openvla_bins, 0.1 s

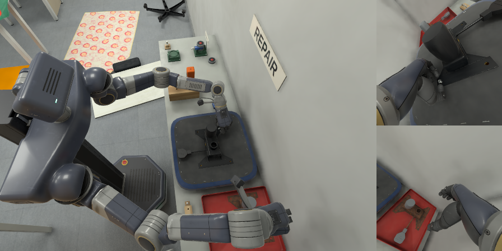R 229 276 618, 2 48 87, 97 -22 10, 88, tips 15 -5 124, 20 98 126, 4 98 125, -13 99 122, -28 99 105. L 174 21 1106, 3 53 85, -31 -80 52, 11, tips 17 -28 106, 18 -66 108, 6 -44 74, -10 -41 65, -22 -39 58. Base. Camera 1039, -2 -49 -87

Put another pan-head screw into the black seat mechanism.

128 128 128 128 128 128 235 128 128 128 128 128 128 128 128 128 128 128 128 128 128 128 128 125 122 128 128 128 31 128 128 128 128 128 128 128 128 128 128 128 128 128 128 129 128 128 128
